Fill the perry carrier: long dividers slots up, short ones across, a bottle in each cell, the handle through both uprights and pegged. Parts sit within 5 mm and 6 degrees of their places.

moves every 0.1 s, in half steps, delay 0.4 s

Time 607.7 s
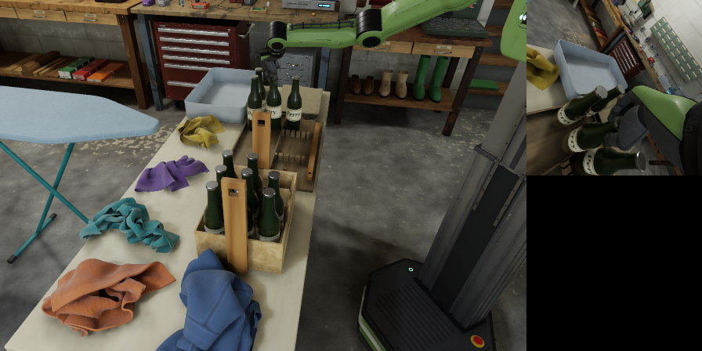C539 R509636568523597509464500593021t515528624i525564625m506563625r490542556e581580530

R493478403494466489500
R495476401494466489500
R496476402492464491500
R498476404494464492500
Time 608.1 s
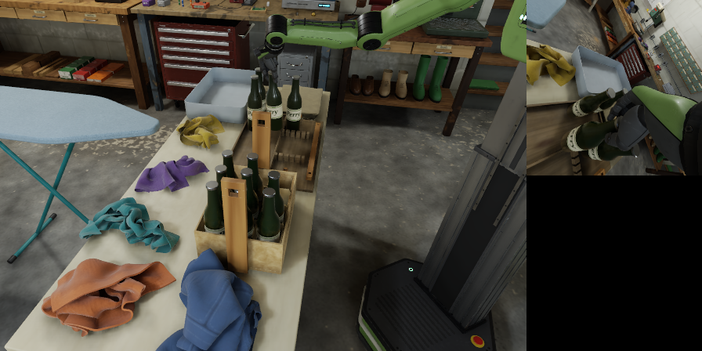C539 R508630554529595510451506587021t515528624i525564625m507563625r490543555e581581528

R500476404493464493500
R502474402493464493500
R503474404493464496500
R503474406493464496500
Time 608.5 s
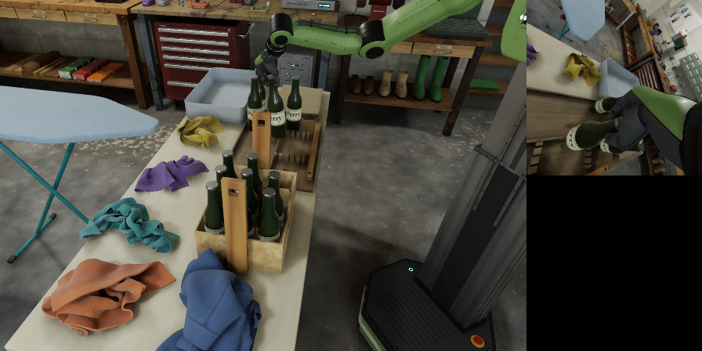C539 R508626534532594514431513572021t515528624i525564625m507564625r490543555e582586522

R505476408493464496500
R506476406493464499500
R506476406493464499500
R508476408493464499500
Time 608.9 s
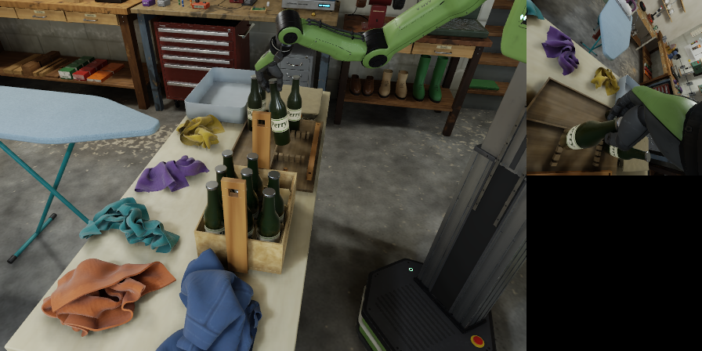C539 R509621515531593518416518550021t515528624i525564625m507563625r490543555e583590516

R509476409493464502500
R509480412495464503500
R507482415495464503500
R505484416493464505500
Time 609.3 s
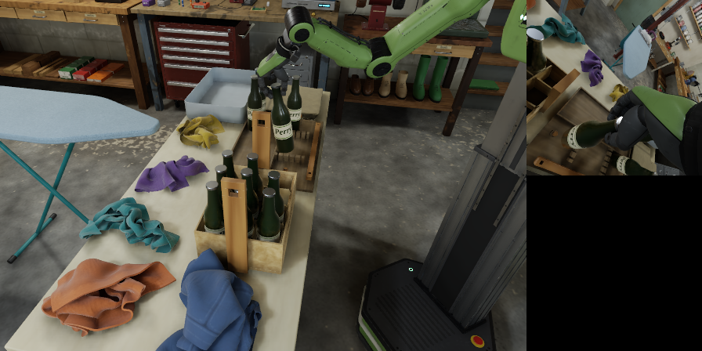C539 R510617496527594521406521525021t515528624i525564625m507563625r490543555e583594507

R503486416495464506500
R501488418496464507500
R501490418495464509500
R500494419496464510500
